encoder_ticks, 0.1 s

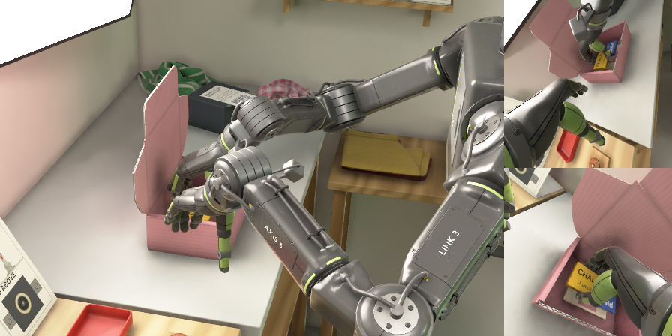R joints 57 7 -63 90 19 -92 62, 540 35 64, 4 0 -100, 100 1 4, 50, tips 14 11 124, 21 75 126, 4 75 125, -13 75 122, -27 71 109. L joints 43 58 -35 114 75 -69 -8, 471 225 122, 8 -2 -100, -66 74 -7, 96, tips 15 12 123, 21 -106 124, 4 -106 125, -13 -107 122, -28 -104 102. Torso joints 381. Base. Camera 205 1264 856, 16 -86 -48, -98 -20 3
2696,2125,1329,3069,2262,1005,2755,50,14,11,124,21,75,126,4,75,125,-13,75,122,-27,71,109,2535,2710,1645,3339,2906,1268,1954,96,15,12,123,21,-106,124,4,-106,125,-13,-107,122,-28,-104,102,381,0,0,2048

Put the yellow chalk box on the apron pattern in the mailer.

2669,2128,1315,3056,2240,1037,2763,35,14,35,120,21,62,123,4,69,124,-12,71,121,-27,71,109,2535,2710,1646,3340,2906,1269,1954,96,15,12,124,21,-106,124,4,-106,125,-12,-107,122,-28,-105,102,381,0,0,2048
